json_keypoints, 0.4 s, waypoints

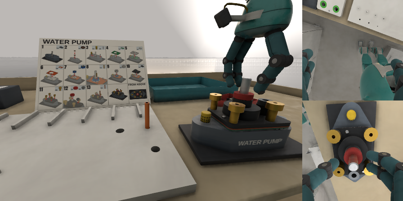R 328 -346 141, -1 0 -100, 92 -39 0, 46, tips 0 -32 145, 12 31 147, -12 31 146. L 344 275 398, 0 0 -100, 0 -100 0, 126, tips 0 75 145, 12 -74 147, -12 -74 147. Base. Head -29 18. Camera 190 -45 189, 83 -45 -31, -48 -88 0
{"right": {"points": [328.8, -346.0, 260.8, 297.7, -333.7, 140.9, 358.1, -359.3, 140.6], "thumb": [0.0, -31.8, 145.4], "index": [11.5, 30.9, 146.7], "middle": [-11.5, 31.0, 146.4]}, "left": {"points": [343.8, 275.5, 517.7, 343.9, 202.3, 397.7, 343.6, 348.4, 397.6], "thumb": [0.0, 75.1, 145.4], "index": [11.5, -74.1, 146.5], "middle": [-11.5, -74.1, 146.5]}, "base": [0.0, 0.0, 0.000], "head": [-0.499, 0.319]}

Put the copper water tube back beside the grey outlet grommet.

{"right": {"points": [340.7, -329.4, 294.0, 314.9, -319.3, 174.1, 364.9, -340.6, 173.8], "thumb": [0.0, -24.2, 144.4], "index": [11.5, 23.6, 146.7], "middle": [-11.5, 23.8, 146.4]}, "base": [0.1, 0.0, 0.000], "head": [-0.496, 0.317]}
